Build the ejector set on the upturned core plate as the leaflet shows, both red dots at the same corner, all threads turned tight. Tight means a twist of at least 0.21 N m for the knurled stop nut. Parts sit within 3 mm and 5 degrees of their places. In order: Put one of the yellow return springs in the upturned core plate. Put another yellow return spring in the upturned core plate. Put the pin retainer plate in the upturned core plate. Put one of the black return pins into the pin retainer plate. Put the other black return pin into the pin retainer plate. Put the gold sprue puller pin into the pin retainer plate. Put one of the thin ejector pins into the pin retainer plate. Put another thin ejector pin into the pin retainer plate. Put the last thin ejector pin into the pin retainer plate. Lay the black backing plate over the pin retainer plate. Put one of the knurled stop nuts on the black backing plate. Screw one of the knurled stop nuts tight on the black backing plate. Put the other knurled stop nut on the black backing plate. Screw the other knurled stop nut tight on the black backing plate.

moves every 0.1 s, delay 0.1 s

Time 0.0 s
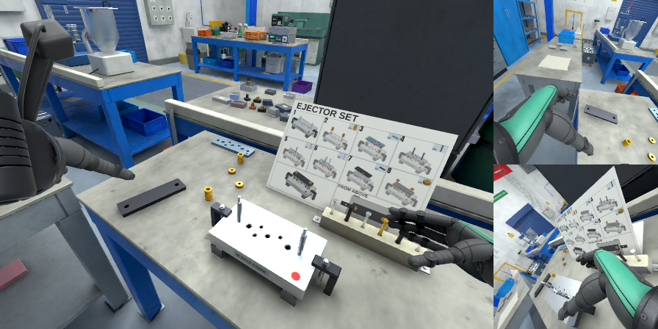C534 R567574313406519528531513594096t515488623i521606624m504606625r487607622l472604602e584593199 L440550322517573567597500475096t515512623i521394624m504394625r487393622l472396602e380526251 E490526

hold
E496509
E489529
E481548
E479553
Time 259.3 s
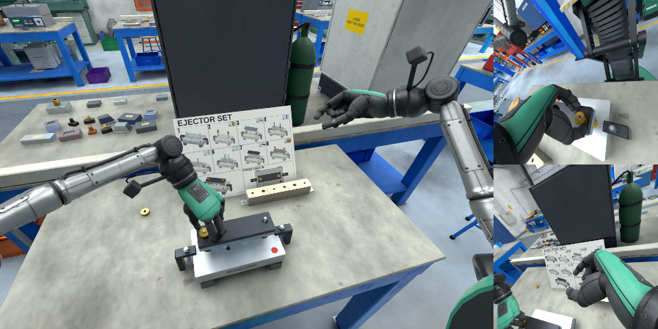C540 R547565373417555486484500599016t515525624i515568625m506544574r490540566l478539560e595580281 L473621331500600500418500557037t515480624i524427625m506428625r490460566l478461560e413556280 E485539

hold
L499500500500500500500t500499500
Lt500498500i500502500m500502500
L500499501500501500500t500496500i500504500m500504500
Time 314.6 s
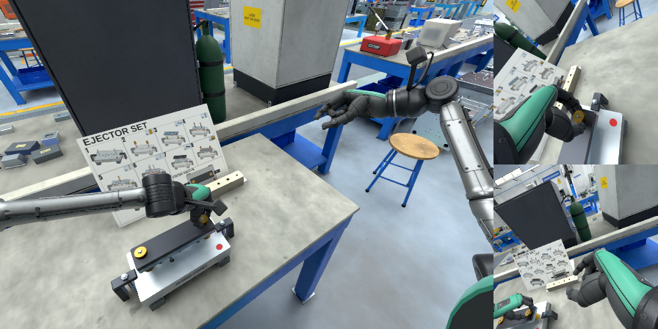C540 R547565373417555486484500599016t515525624i515568625m506544574r490540566l478539560e595580281 L470622342500600500464500407020t515473624i524438626m506439625r491460558l479460553e396543272 E485539

L501501497499530499500
L501501497499528499500t502485496r499499499l500499499
L501501497499526499500
L501500497499525500500
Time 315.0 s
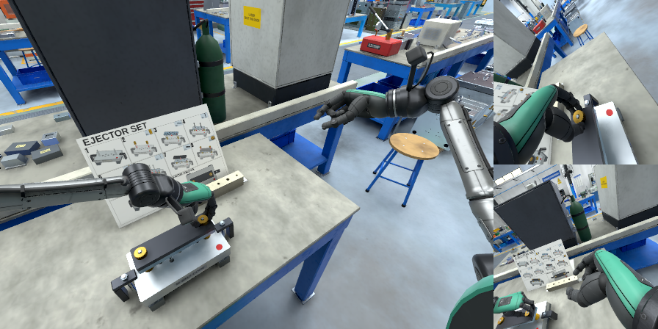C540 R547565373417555486484500599016t515525624i515568625m506544574r490540566l478539560e594580280 L470622341501600500428501430020t515473624i524438626m506439625r490459556l478458551e396538273 E485539

L502500497499526500500r500498499
L502500497499527499500
L502500497499530499500
L502500497500534499500
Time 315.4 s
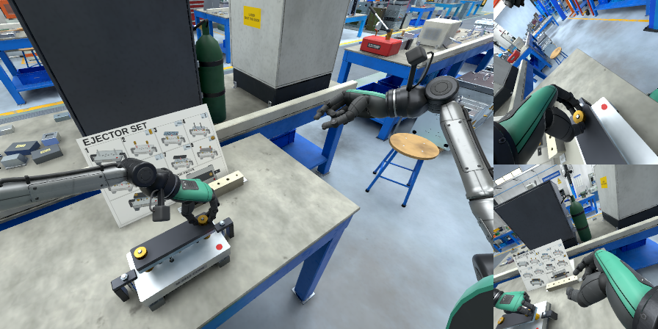C540 R547565373417555486484500599016t515525624i515568625m506544574r490540566l478539560e595580281 L470622342500600500407500464020t515473624i524438626m506439625r490457556l478458551e398546273 E485539

L502499496500539499500e521516512
L501499496499543500500e531510519
L501499497499547500500e541508523
L501499497499548500500
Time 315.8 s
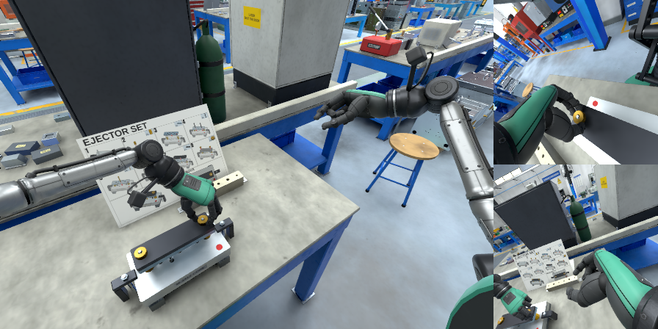C540 R547565373417555486484500599016t515525624i515568625m506544574r490540566l478539560e594580280 L470622341501600500403501525020t515473624i524438626m506439625r490457556l478458551e410551280 E485539

L500499497499533500500
L500498497499513500500
hold
hold
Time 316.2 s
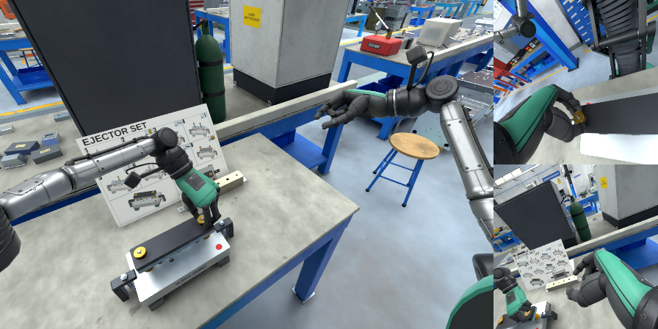C540 R547565373417555486484500599016t515525624i515568625m506544574r490540566l478539560e594580280 L470622341501600500415501552020t515474624i524439626m506440625r490457556l478458551e419552284 E485539

L500499498500498500500t501490497i499505498m500504498
L500499498500495500500t500498500i500501500m500501500
L500499498499490500500t500501500i500499500m500499500
L500499498499482500500t501501500i500498500m500498500e481497493
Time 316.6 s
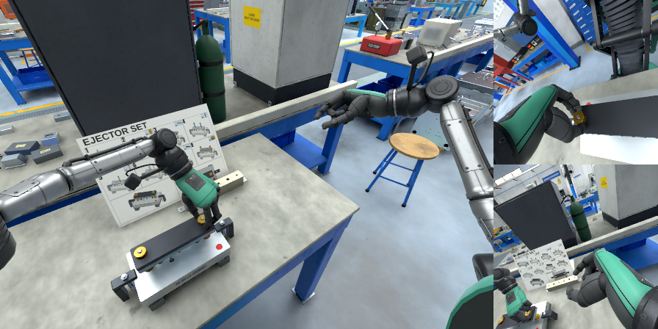C540 R547565373417555486484500599016t515525624i515568625m506544574r490540566l478539560e594580281 L471622341501600500411501546023t514476624i524438626m506439625r490457556l478458551e417552283 E485539

L500500499499469501500t501501500i500497500m500498500
L500500499499457501500t501501500i500497500m500497500
L500500499499454500500t501506500i500491500m500491500r500502502l500501502e462490479
L499500500500456499500i500490500r500501504l501502503
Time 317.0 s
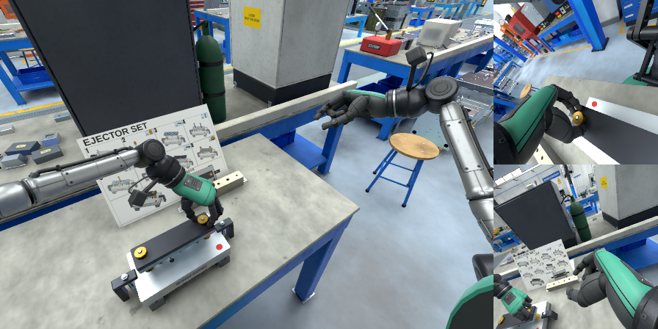C540 R547565373417555486484500599016t515525624i515568625m506544574r490540566l478539560e595580281 L471622341500600500400500493030t515479624i524433626m507434625r490457556l478458551e403549276 E485539

L499500500500460500500t500503500i500492500r500503504l501502506
L500500500500464500500t500499500r500501506l500500504e489474496
L501500500500468500500i499500500r500501503l500500503
L500500500500470499500t500498500i500502500r500500502l500500502e497483499
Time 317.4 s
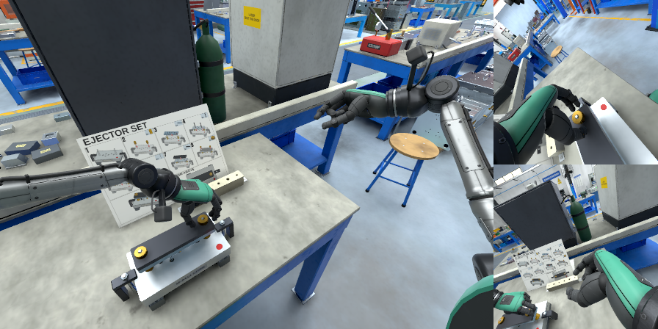C540 R547565373417555486484500599016t515525624i515568625m506544574r490540566l478539560e594580281 L470622341500600500418500442039t515481624i524426626m507428625r490460563l478460557e397539273 E485539

L500500499499470500500r500500502e495504495
L499500500499469500500t500499500l500500501
L499500501500465500500r500500502l500500501
L498500501501461501500t500499500r500500502
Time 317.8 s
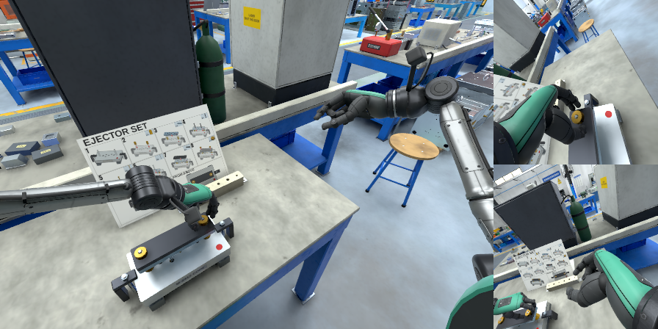C540 R547565373417555486484500599016t515525624i515568625m506544574r490540566l478539560e594580281 L471622341501600499453499412039t515480624i524428626m507424626r490460565l478460558e395542272 E485539

L498500502501455501500
L496500501500449501500m498507498l501501501
L495500500499446501500m497510497e528517517
L496500498499445501500m498512497e535515520
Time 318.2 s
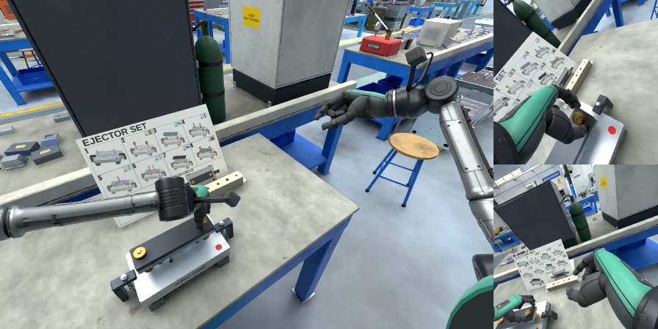C540 R547565373417555486484500599016t515525624i515568625m506544574r490540566l478539560e594580281 L470622342502600500522499403038t515479624i524428626m506425626r490460566l479461560e402550276 E485539

L499500498499445501500e541515520
L500500499499447502500m500499501e544511519
L501500499499464502500m501497501
L501500498499485501500m501497501
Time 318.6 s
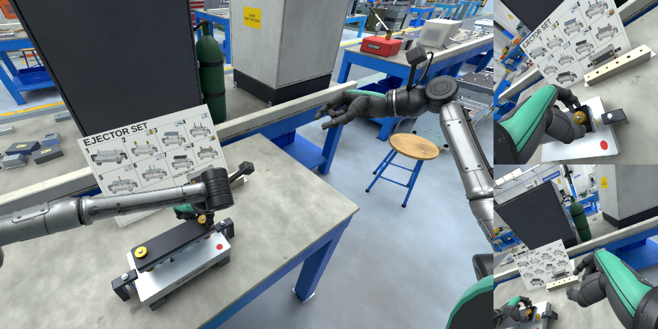C540 R547565373417555486484500599016t515525624i515568625m506544574r490540566l478539560e594580281 L469622341501600501580499440035t515479624i524428626m506429625r490460566l479461560e417555282 E485539

hold
Lm500499500
hold
hold
